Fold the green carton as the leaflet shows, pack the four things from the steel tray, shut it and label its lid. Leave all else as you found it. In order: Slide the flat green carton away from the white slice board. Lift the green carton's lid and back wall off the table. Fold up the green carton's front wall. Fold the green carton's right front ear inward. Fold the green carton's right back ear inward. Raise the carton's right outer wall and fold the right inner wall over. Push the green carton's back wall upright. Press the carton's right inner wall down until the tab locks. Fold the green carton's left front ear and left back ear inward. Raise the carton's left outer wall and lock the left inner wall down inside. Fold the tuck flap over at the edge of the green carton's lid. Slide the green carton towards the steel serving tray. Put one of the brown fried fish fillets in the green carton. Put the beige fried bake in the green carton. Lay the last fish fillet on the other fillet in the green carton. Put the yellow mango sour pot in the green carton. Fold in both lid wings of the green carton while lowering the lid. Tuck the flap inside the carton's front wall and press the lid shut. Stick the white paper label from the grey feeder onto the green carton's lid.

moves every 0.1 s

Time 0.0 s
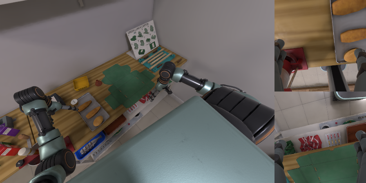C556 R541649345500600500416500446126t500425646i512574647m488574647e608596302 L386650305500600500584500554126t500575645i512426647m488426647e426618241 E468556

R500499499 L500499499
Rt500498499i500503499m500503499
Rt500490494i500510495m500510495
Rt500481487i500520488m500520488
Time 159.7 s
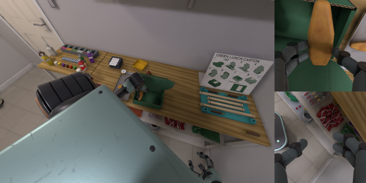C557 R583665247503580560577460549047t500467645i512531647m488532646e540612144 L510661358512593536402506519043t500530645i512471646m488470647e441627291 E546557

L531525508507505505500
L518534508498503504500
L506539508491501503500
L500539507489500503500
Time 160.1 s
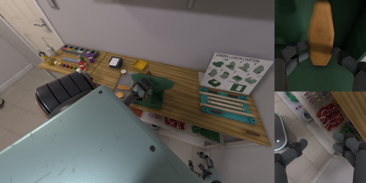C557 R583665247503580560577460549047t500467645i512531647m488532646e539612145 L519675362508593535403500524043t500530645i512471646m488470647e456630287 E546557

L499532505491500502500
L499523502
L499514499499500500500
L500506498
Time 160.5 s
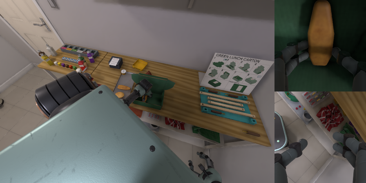C557 R583665247503580560577460549047t500467645i512531647m488532646e540612144 L519686362507596527403500524043t500530645i512471646m488470647e459630291 E546557

hold
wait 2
Lt500497500i500502500m500503500
Lt500499500i500501500m500501500
Lt500501500i500499500m500499500
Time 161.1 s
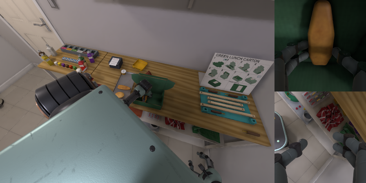C557 R583665247503580560577460549047t500467645i512531647m488532646e540612144 L519686362507596527403500524044t500531645i512471646m488470647e459630291 E546557

Lt500502500i500497500m500497500
Lt500504500i500496500m500496500
Li500496500m500496500
Li500496500
hold
Li500497500
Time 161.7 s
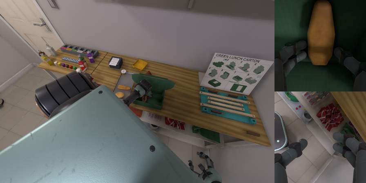C557 R583665247503580560577460549047t500467645i512531647m488532646e540612144 L519686362507596527403500524052t500535645i512467646m488465647e459630291 E546557

hold
L500492499i500498500
L499479498
L498464497
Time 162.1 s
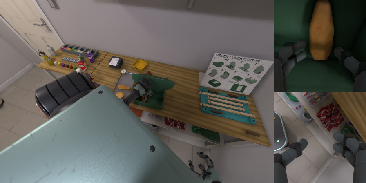C557 R583665247503580560577460549047t500467645i512531647m488532646e539612144 L519681362507596527403500524053t500535645i512465646m488465647e458630291 E546557

L497453497500499500500i500500501
L493452496499495500500t500501500
L485464493499488500500
L479476491500483499500
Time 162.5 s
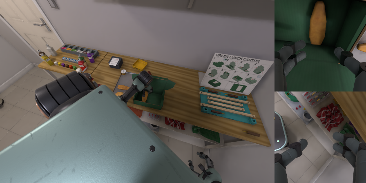C557 R583665247503580560577460549047t500467645i512531647m488532646e539612144 L515664360504596527401501513054t500536645i512465647m488465647e455629294 E546557

L477486491500482499500
L478490492500481499500t500508500i500493500m500493500
L479492495499481499500t500510500i500490500m500490500
L480494497499481499500t500509500
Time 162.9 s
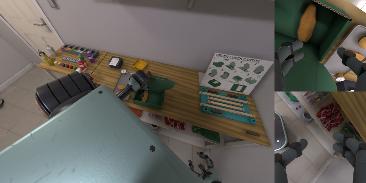C557 R583665247503580560577460549047t500467645i512531647m488532646e540612144 L506660357499596527401502486068t500543646i512458647m488459647e448628294 E546557

L480495499500482498500
L480497500500481498500
L481498501499481498500
L482498502499481497500m500499500
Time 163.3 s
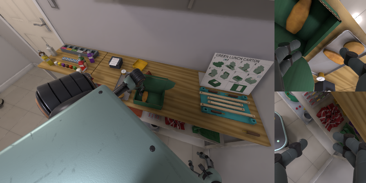C557 R583665247503580560577460549047t500467645i512531647m488532646e540612144 L498659357494596526409505460074t500546645i512455647m488456647e439624299 E546557

L482499502499482497500
L482500503499481497500
L483501504499481497500
L484501505499482497500
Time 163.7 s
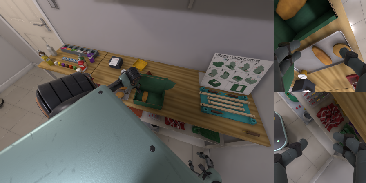C557 R583665247503580560577460549047t500467645i512531647m488532646e540612144 L491659359492597523423508436074t500546646i512455647m488455647e429618305 E546557

L484502505498482497500
L484503505498482497500
L483503505498481498500
L483503505498481498500
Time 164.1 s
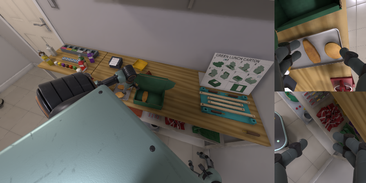C557 R583665247503580560577460549047t500467645i512531647m488532646e540612144 L484661361490598517443509418074t500546646i512455647m488455647e421610312 E546557

L484504504498481497500
L484505504498482497500
L484505504498482497500
L484505504497482497500
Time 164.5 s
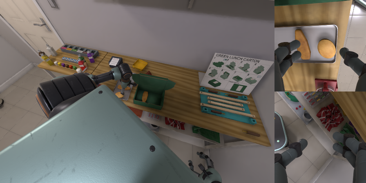C557 R583665247503580560577460549047t500467645i512531647m488532646e540612144 L477663362490599512468508406074t500546646i512455647m488455647e414600318 E546557

L484505503497482498500
L484506503497482498500
L483506502497482498500
L483506502496482498500
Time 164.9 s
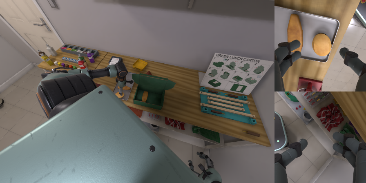C557 R583665247503580560577460549047t500467645i512531647m488532646e540612144 L470666364491599504494504400074t500546646i512455647m488455647e409589323 E546557

L483507501496482498500
L487505501497485498500
L493502500
hold
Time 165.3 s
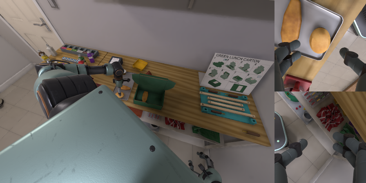C557 R583665247503580560577460549047t500467645i512531647m488532646e540612144 L466668364493600499511500401074t500546646i512455647m488455647e407581326 E546557

L500499499
hold
L497507499500501500500t500499500i500501500m500501500
L492523499500504500500t500495500i500503500m500504500
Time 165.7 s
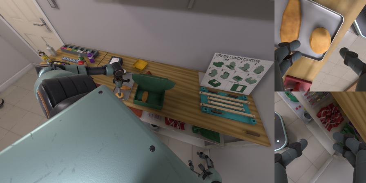C557 R583665247503580560577460549047t500467645i512531647m488532646e540612144 L465670364493600499510500400073t500546646i512455647m488455647e406582325 E546557

L490531498500505500500t500499500i500501500m500501500
L493525498t500496500i500503500m500503500
L496518499t500501500i500501500m500501500
L499514499t500501500
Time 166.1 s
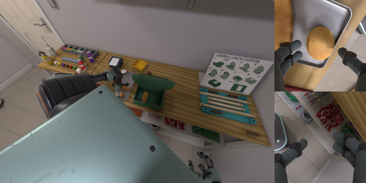C557 R583665247503580560577460549047t500467645i512531647m488532646e540612144 L462681364493600499506500400068t500543646i512457647m488458647e408593318 E546557

L499514499t500501500
L499514499
L499511499
L500505499
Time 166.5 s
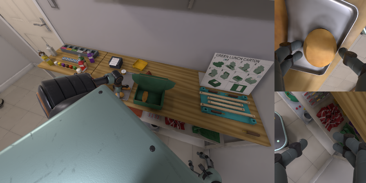C557 R583665247503580560577460549047t500467645i512531647m488532646e540612144 L462686364493600499506500400069t500544646i512457647m488458647e411599314 E546557

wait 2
Li500503500m500503500
Li500505500m500505500
L500500500m500505500
Li500505500m500505500
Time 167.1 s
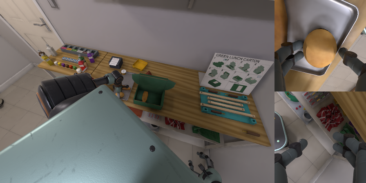C557 R583665247503580560577460549047t500467645i512531647m488532646e540612144 L462686364493600499506500400066t500544646i512461647m488461647e411600314 E546557

Li500505500m500505500
Li500505500m500505500
Li500505500m500505500
Lt500498500i500501500m500501500
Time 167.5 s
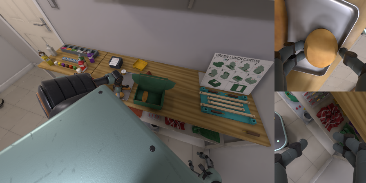C557 R583665247503580560577460549047t500467645i512531647m488532646e540612144 L462686364493600499506500400062t500544645i512465647m488465647e411600314 E546557

Lt500493500i500503499m500503499
Lt500491499i500504499m500503499
Li500505499m500505499
Lt500492499i500506499
